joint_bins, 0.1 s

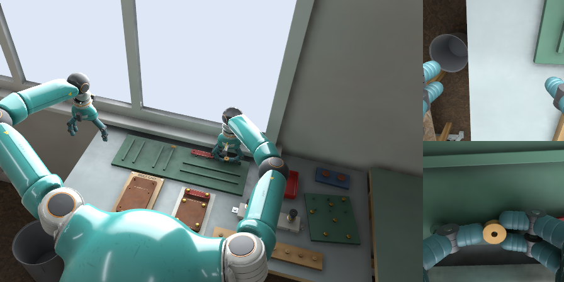R joints 108 35 -75 53 87 -85 -49, 651 -101 15, 0 -1 -100, 0 100 -1, 13, tips 0 -17 129, 12 13 131, -12 13 131. L joints 125 91 -101 93 -74 81 -65, 527 405 130, 0 1 -100, -1 -100 -1, 106, tips 0 62 145, 12 -61 147, -12 -61 147. Torso joints 372. Base. Camera -372 -207 1158, 69 12 -71, 23 -97 7

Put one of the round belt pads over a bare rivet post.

128 128 128 128 128 128 128 0 128 128 128 128 128 128 128 128 128 128 128 128 128 128 128 128 215 128 128 128 128 128 128 128 128 128 128 128 128 128
